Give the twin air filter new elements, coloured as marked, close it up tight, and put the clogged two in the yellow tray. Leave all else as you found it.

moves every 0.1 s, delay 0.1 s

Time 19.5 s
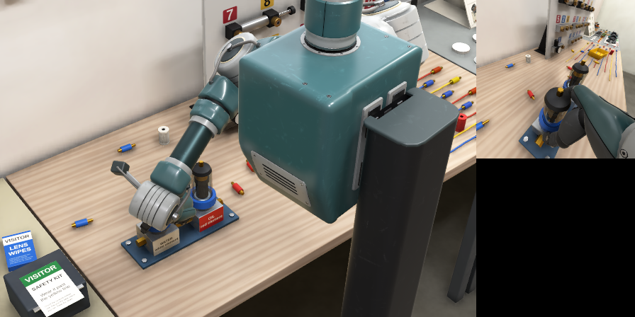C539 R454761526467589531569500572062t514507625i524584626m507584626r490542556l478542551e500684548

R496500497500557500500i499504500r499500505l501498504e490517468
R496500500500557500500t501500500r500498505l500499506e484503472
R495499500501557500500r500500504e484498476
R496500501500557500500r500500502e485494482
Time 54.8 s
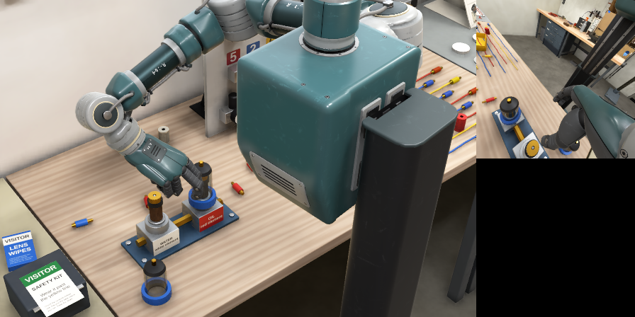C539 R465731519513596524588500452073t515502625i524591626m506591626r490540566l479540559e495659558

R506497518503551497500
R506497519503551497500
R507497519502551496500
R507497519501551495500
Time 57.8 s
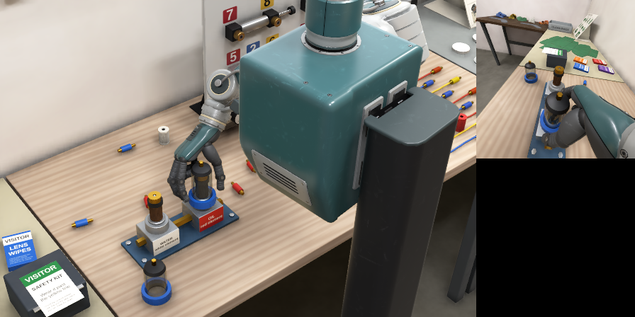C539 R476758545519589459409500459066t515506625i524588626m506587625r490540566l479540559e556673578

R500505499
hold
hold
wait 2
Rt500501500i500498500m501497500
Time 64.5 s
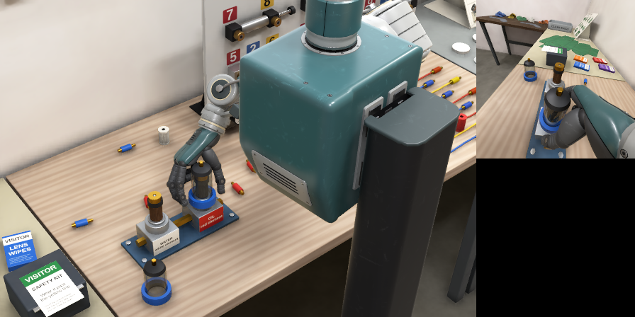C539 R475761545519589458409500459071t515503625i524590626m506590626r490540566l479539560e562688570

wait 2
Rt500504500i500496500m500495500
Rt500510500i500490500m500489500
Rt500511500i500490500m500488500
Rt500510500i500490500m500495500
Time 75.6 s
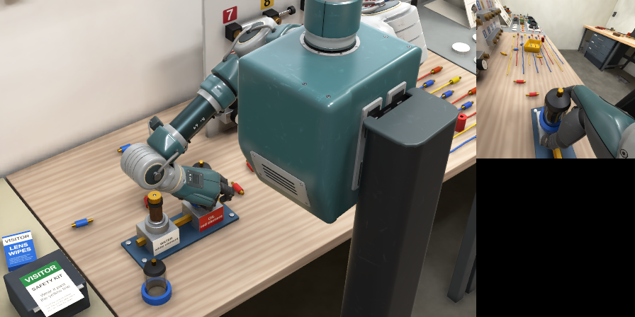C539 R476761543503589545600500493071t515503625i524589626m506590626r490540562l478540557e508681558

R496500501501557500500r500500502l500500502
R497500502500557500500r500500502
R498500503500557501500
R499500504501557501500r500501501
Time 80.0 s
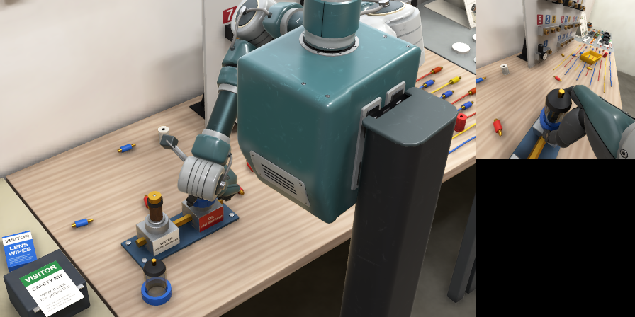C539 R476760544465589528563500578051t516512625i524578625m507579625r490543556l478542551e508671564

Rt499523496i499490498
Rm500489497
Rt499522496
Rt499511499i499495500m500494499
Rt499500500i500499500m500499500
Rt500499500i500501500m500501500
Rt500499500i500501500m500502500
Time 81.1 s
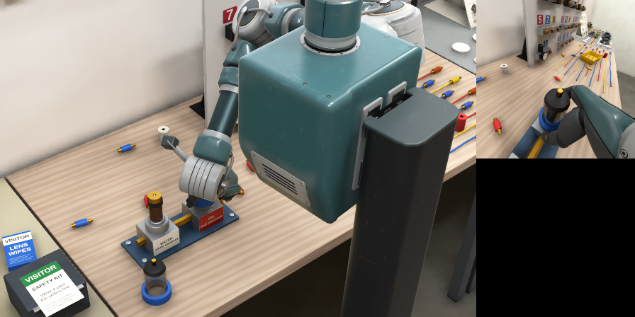C539 R477760544468589531570500572058t517509625i525582626m507583626r490543556l478542551e508671564

R495500497500554500500i499507500r500498507l501498506
R495500498500557500500i500502500
R495500499500557500500t499500500r500500504l500500503e496509491
R496500500500557500500i500499500r500500502l500500502e497505494
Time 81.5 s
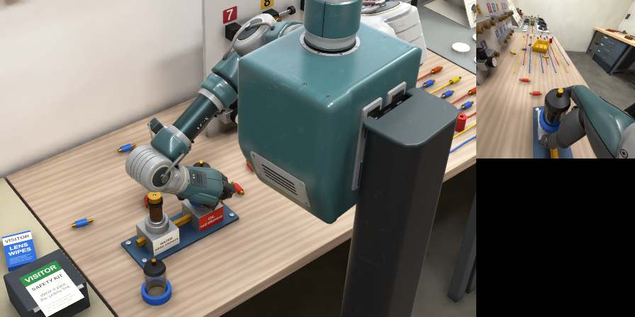C539 R476760543498589545600500504072t516503625i524591626m507590626r490541563l479539557e508680559

R495500501500557500500r500500502l500500502e503506498
R497501501500557500500
R497500502501557500500r500500502
R498499503501557501500r500499501
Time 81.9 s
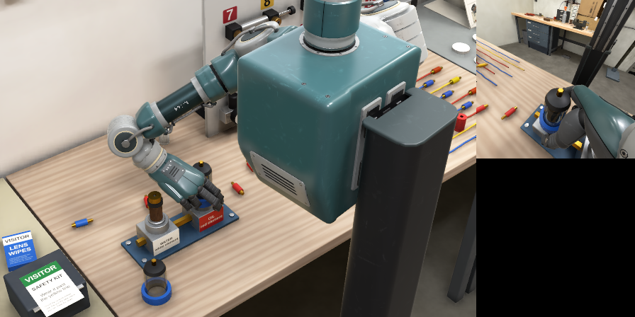C539 R476761544532589532571500430071t515504625i524590626m507590626r490541565l478539559e509683558

R499500504501557501500
R500500504500556500500
R500500504500556500500
R501500503501557501500
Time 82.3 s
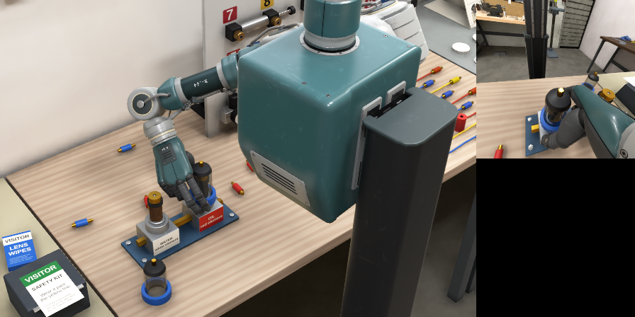C539 R475760544546589499498500400071t515504625i524590626m507590626r490540566l478540559e521686564

R503500502501557501500
R504500501501557501500
R504500501500551500500
R503499500500541501500
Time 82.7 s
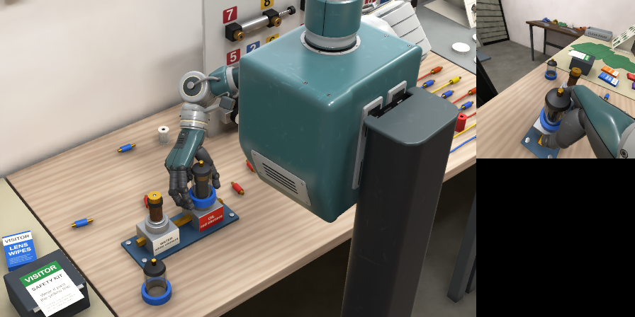C539 R476761545531589467426501432071t515504625i524590626m507590626r490540566l478540559e547687570

R502499498500526501500
hold
R500500498500503500500
hold
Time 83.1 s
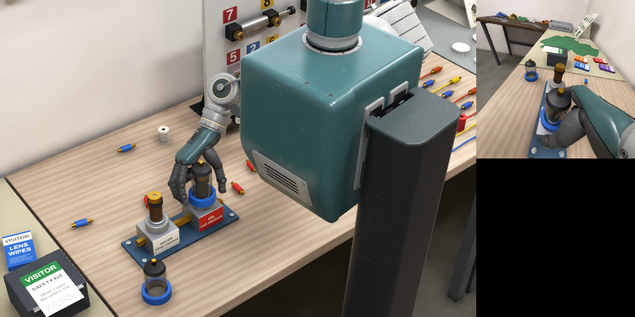C539 R476760545519589458409500459071t515504625i524590626m507590626r490540566l479540559e562686570

hold
R500499498501499500500t500504500i500495500m499495500
Rt500510500i500490500m499489500
Rt500510500i500489500m500488500
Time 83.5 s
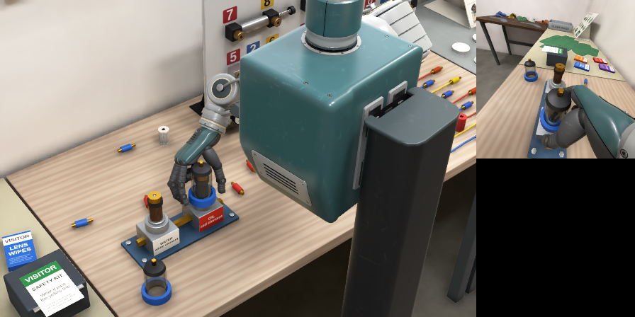C539 R476760545519589458409500459070t515504625i524589626m507590626r490540566l479540559e562686570

Rt500510500i500495500m500495500
R501500499t500498500m500500499
R501500499500498500500t501514498i499493499m500492498r500501499
R500500498500489500500t502531493i498484497m499482495r500500497l500500498
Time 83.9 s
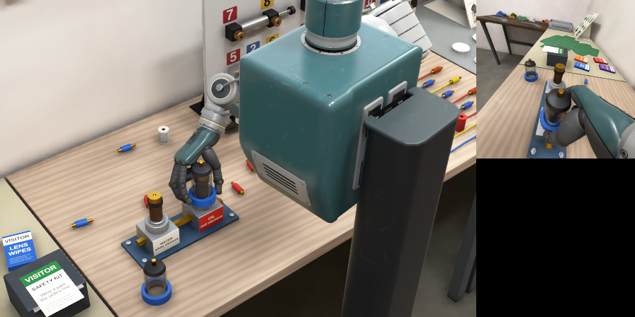C539 R476760545519589459409500458055t515512625i524581626m506582626r490540566l479540559e562686570

R498500498500477500500t504544486i498476495m499476493l501500497
R497500497500461500500t503541487r500500497
R497499496500449500500i498477495m500476493r500500497l501501498
R497499495500443500500t501537489i498479496m500478494r500500497l500500498
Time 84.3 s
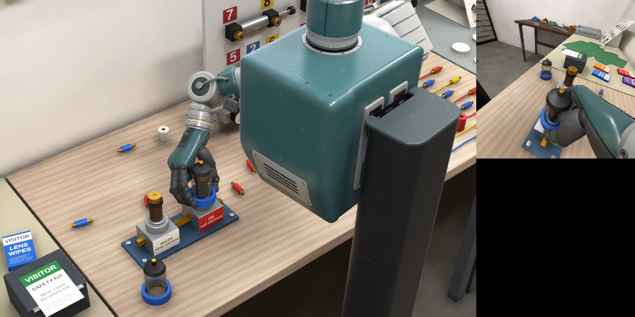C539 R476761545533589469432500426050t516515624i524579625m505581625r490540563l479540556e551687570

R498499494500442500500t500532492i499482497m500481496r500500497l500500498
R499499494501442500500t499526495i499486498m500485497r500500497l500500498
R500499494501442500500t498521497i499489499m501488498l500501498
R501499494500442500500t497516497i499491499m501490498r500501497l500501498
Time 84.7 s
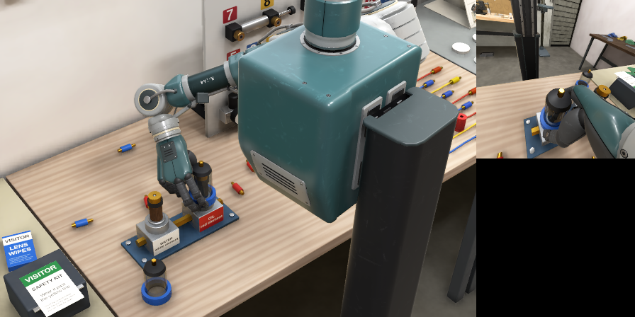C539 R476761544545589498496500400051t517514625i524579625m505580625r490540560l479540554e525686565

R502499495500442500500t497514498i500493499m501492498l500501498
R503499495500442500500t497513498
R504499495501442500500t499520497i499490499m500489498r499501499l500501499
R504499496501442500500t501528495i498487499m499485497r499502499
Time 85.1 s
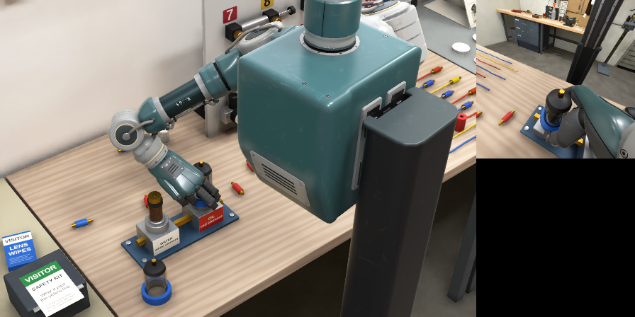C539 R476760544528590534577500436052t514512624i524578625m507580625r491541557l478541552e511683559

R505500496500442500500t502531494i498486498m499484496
R505499497500442499500m499483496
R505498498500442499500t502529494m500484496
R506498498500442500500t502528495i499487498
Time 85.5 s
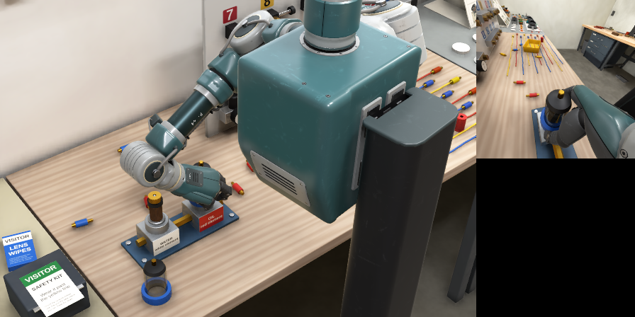C539 R476760544494589545599500513051t514513624i524578625m506580625r490542556l478542551e507678559

R506498499499444500500t503527495i499488498m500485496e505480514
R505498499499454500500t503526495m499486497e511487514
R504498498499466499500t501525496i498489498m499487497e510491511
R502499498500482500500t500524496e504493506
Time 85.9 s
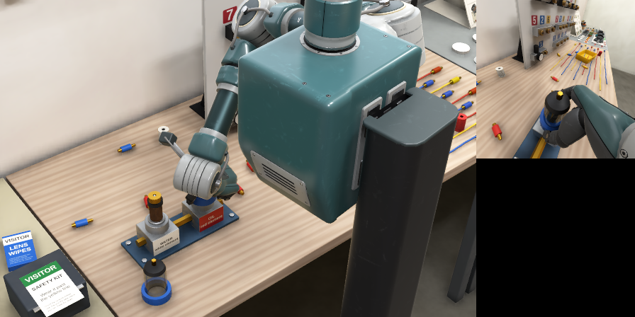C539 R477759544466589530567500575051t516512624i524578625m506579625r490542556l478542551e508671564

R501499497500493500500m500488497
hold
Rt499525495
Rt499519497i500491499m500491498
Rt500506500i500497500m500497500
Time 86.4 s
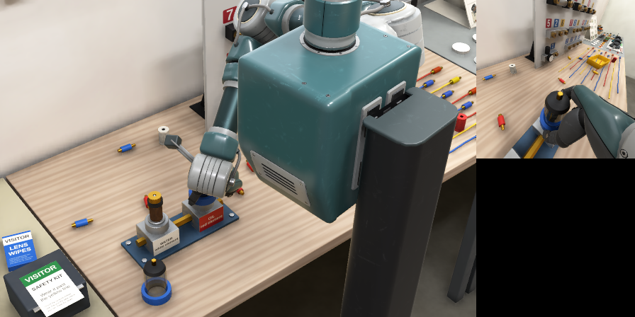C539 R476759544463589526558500582051t516512624i524578625m506579625r490542556l478542551e509669565

Rt500499500i500501500m500501500
Rt500499500i499501500m500501500
R501499498t499498500i499502500m500502500
R501492498t499498500i500502500m500502500
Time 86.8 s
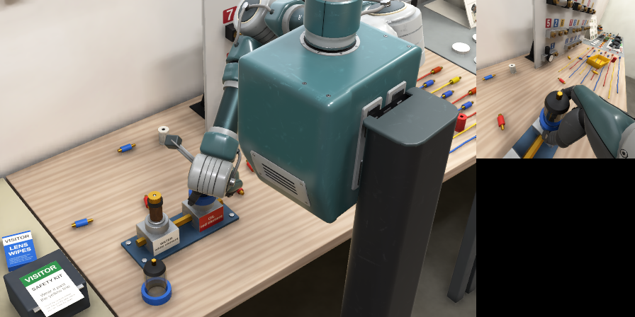C539 R477759544463589526558500582055t517511625i524580626m506581626r490542556l478542551e509669565

R500485499498501498500t499495500i500506500m500505500r500499501l500499501
R498480500492501489500t499497500r500497503l500500503
R496480502486500479500t499499500r500498506l500499504
R494481502483500476500i500501500l501497504
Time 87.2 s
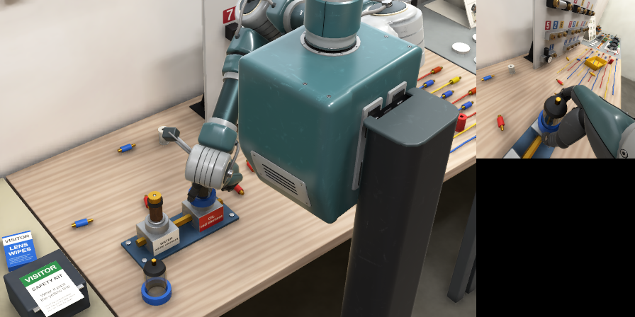C539 R477754544469592522559500581063t516507625i524585626m506585626r490541557l478541552e509664567

R495485501485500479500r500500503l501498505
R497488499489500486500r500500502l501499503
R498491499494499491500r500500502
R500495499r500500502l500500502
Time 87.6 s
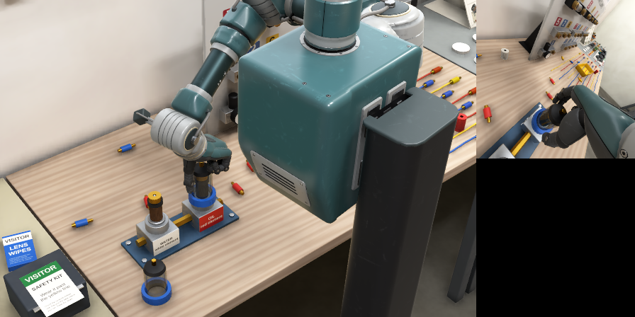C539 R476748544496600502558500581064t515507625i524586626m506586626r490540562l478539558e510656570

R500498499499500498500r500500502
Rr500500502
Rr500500502
Rl501500500
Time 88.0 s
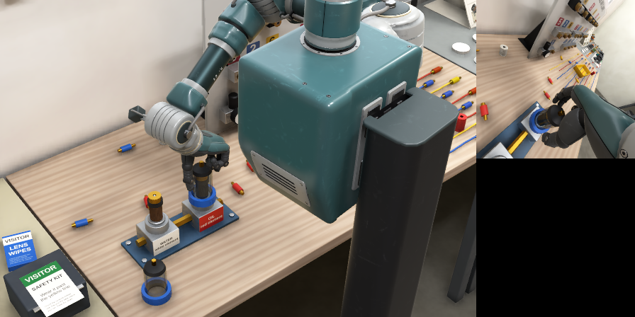C539 R476747544501600499558500581064t515507625i524586626m506586626r490540565l478539559e510655570

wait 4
R499500499
hold
hold
hold
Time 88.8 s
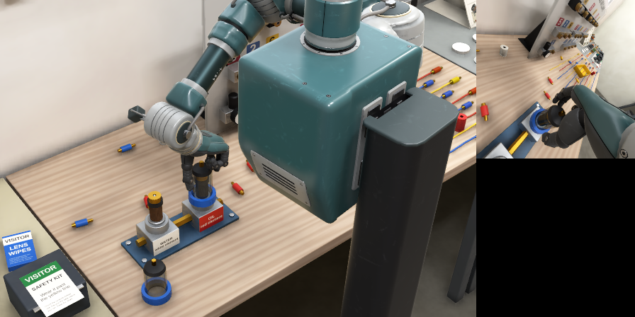C539 R476747544501600499558500581064t515507625i524586626m506586626r490540566l479539560e510655570

Rt500505500i500495500m500494500
R499499499t500510500i500490500m500489500
Rt500511500i500489500m500488500
Rt500511500i500488500m500488500
Rt500510500i500494500m500494500
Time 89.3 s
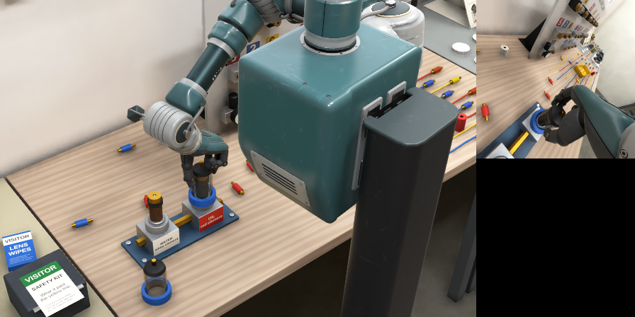C539 R476747544501600499558500581044t515517625i524576626m506575626r490540566l479539560e510655570

Rt500503500i500494500m500499500
Rt500506499i499495499m500494498r500500499
Rt501523494i498487497m500486495r500500497l500500498
Rt503537487i498481494m499480492
Rt503535488i498482495m499482493r500500497l501500497
Ri498481495m500481493r500500497
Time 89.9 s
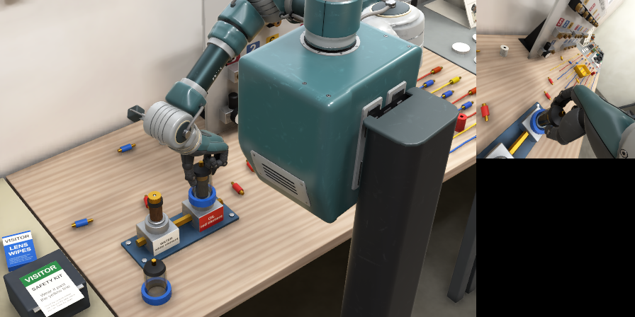C539 R476747544501600499558500581036t516520625i524571626m506572626r490540564l479539559e510655570

Rt502531489i498482495m500482494l501501497
Rt502528491i498484496m500483495r500500497
Rt501525493i498486497m500485496r500500497l500500498
Rt500523494i498487497m500487496l500500498
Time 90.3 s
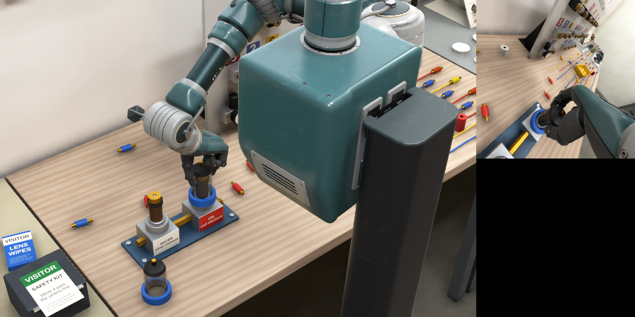C539 R476747544501600499558500581035t516521624i524571626m506571626r490540560l479540555e510655570

Rt500520495i498489497m500488496r500501497l500500498
Rt500517496i499490498m500489497l500501498
R500498498t500516497i499491498m500490497l500501498
R501496498r500501499
R501494498t500520495i498489497m500489496r500501499l500501499
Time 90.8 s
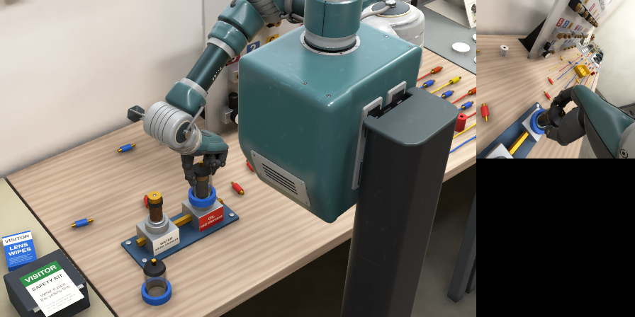C539 R476746544501600500558500581036t516520624i524571626m506571626r490541557l478541552e510655570

R500493499t500522495
R500493499t501522495r499502499
R500493499t502523494m500488496
R500491498t502524494i499489498
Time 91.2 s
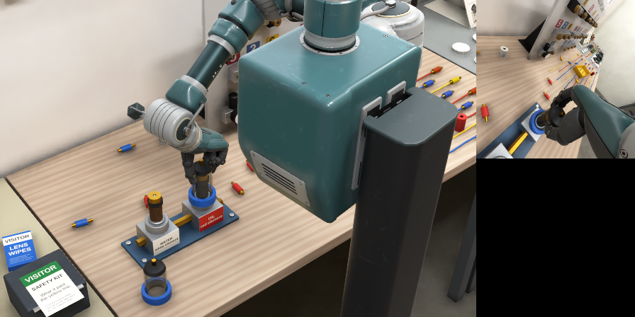C539 R476745544501600499558500581036t515520625i524571625m506571626r490542556l478542551e510654571

R500489498
R501488498
R500486499t501523494
R499478500
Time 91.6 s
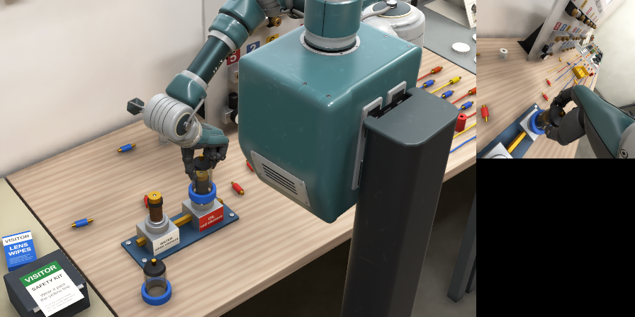C539 R476741544501600500558500581036t515520624i524571626m506571626r490543556l478542551e511652571

R500469500t501521495
R500460505
R500458512t502520495m500489496
R500475531i498490497e518473509
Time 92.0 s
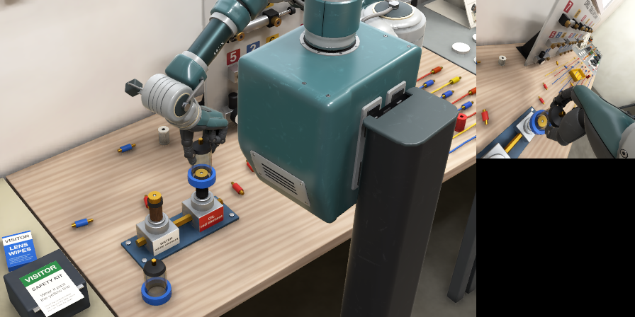C539 R476730545500600499558500581036t515520624i524570626m506571626r490543556l478542551e513645573

R499500549m500489497
R498522556t502522495
R499534551t503525493i498489497m500488496
R499541541t503527493i498488497m500487495
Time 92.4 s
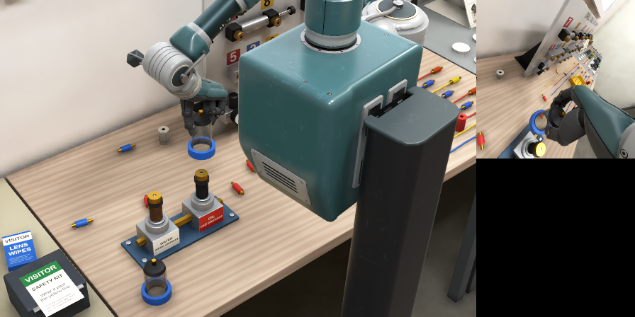C539 R475727562501600499558500581036t515519624i524570625m506571626r490543556l478542551e521639577

R500544530
R500543519
R500539511
R500533505t502525493m499487496
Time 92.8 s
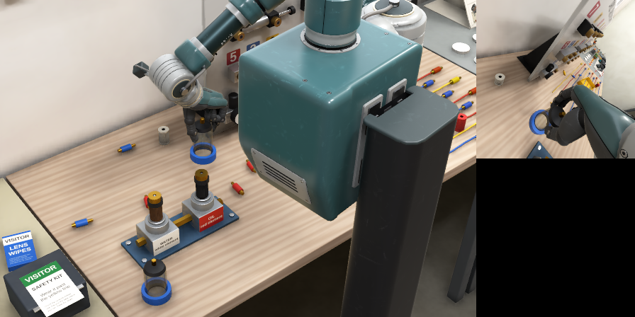C539 R475744577501600499558500581036t515520624i524570625m506571626r490543556l478542551e523648578

R500526501
R500517499
R500510498
R500504499
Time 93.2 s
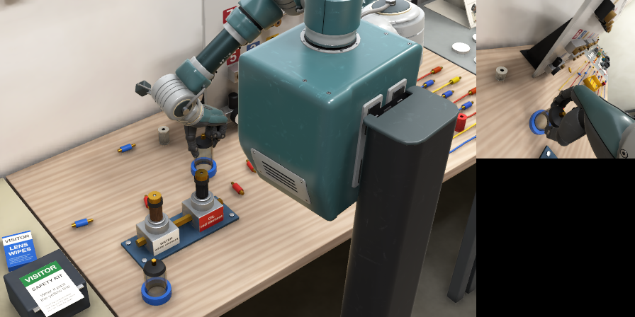C539 R475755578501600499558500581036t515520624i524570625m505571626r490543556l478542551e521655576

hold
hold
hold
R500504498
R500510498
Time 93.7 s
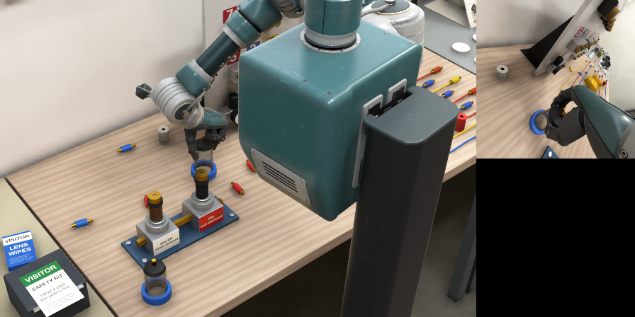C539 R475757579501600499558500581036t515520624i524570625m505571626r490543556l478542551e521656575

R500515498e499514497
R500516499e502520497
R500514498e502517497
R500510499
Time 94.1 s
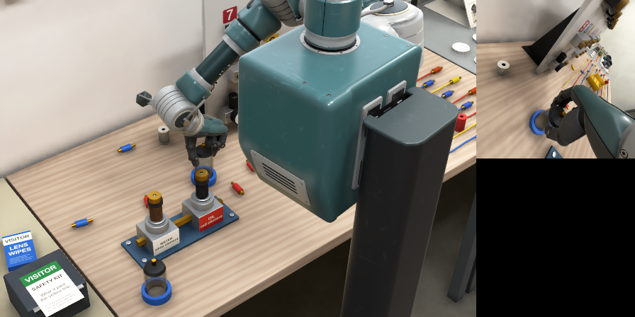C539 R475762578501600499558500581036t515520624i524570625m505571626r490543556l478542551e520661574

R500507498
R500505499
R501505498
hold
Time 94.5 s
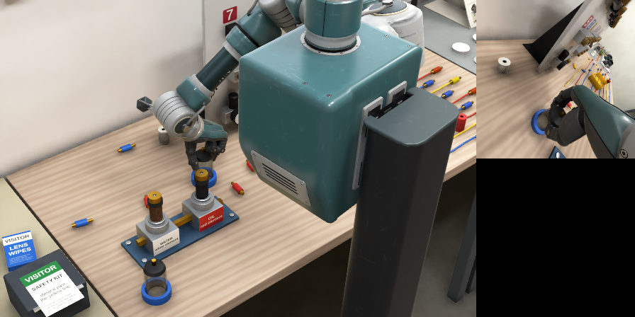C539 R475765579500600500558500581036t515520624i523570625m505571625r490543556l478542551e520664574

R501504498500500500500t502526493i499487497
hold
Rt501520496i499490498m500490497
R502503498t500507499i499497499m500497499
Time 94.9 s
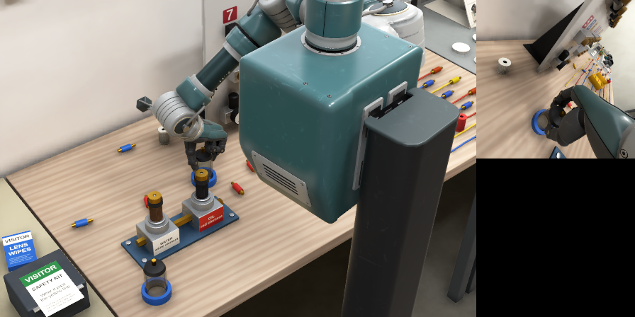C539 R475765579500600500558500581036t515520624i524570625m505571625r490543556l478542551e520664574

R502501498t500499500i499501500m500501500
Rt500499500i500502500
R501501498t500499500i500502500m500502500
Rt500498500i500503500m500502500
R501499498t500495500i500506500m500507500r500499501l500499501
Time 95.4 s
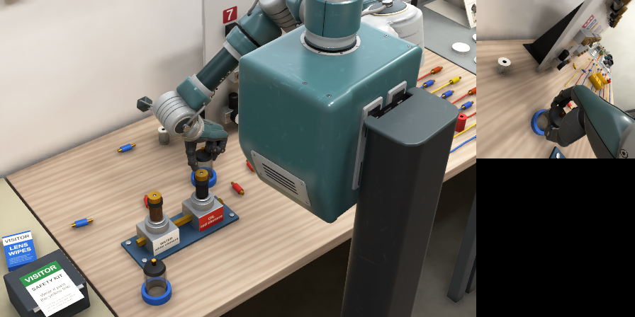C539 R475765579500600500558500581040t515517624i524572625m505572625r490543556l478542551e520664574

R501494498t500492500i500509500m500510500r500499502l500500503
R500486498t500495500m501508500r500498506l500499503
R500472498500503500500t500498500r500499504l501498506
R500460498500509500500r501497504
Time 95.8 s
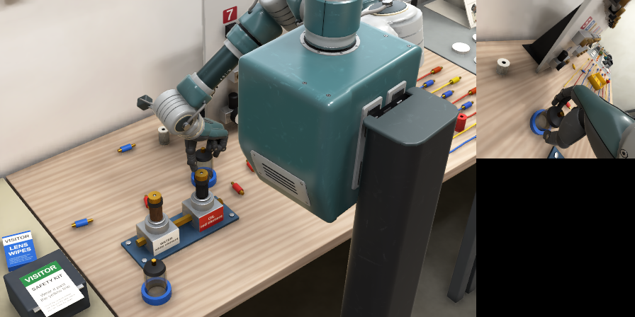C539 R475763578500600500558500581055t515511624i524580625m506581625r490541558l478541553e521662574

R500458496500525500500t500501500r500498503l500500503
R500464492500541500500r500499503l500500502
R499471489500550500500
R500476486500551499500
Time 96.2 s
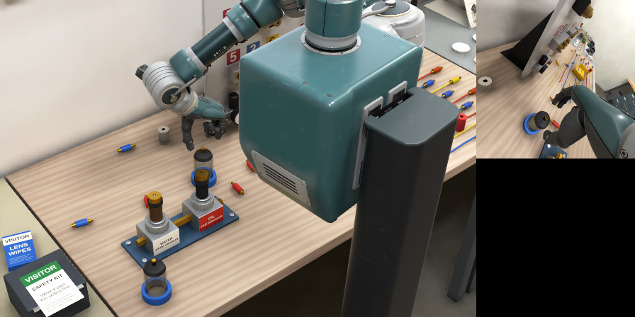C539 R475747577500600500581501559055t515511624i524582625m506582625r490539563l478540558e522656576

R501480483500551499500r500501501l501500501
R501482482501551500500r500501501
R501484481501551500500r500501501
R501486481500551500500r500500501
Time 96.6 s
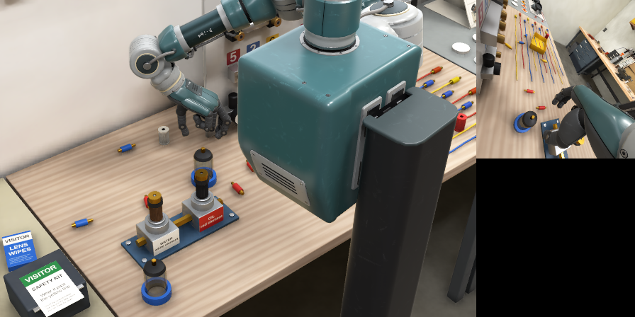C539 R475738571500600500599500490055t515512624i524582625m506582625r490540565l479539559e523658576

R501488480500551500500r500500501e521502507
R501489479500552500500
R501490478500552500500
R501491476500551500500
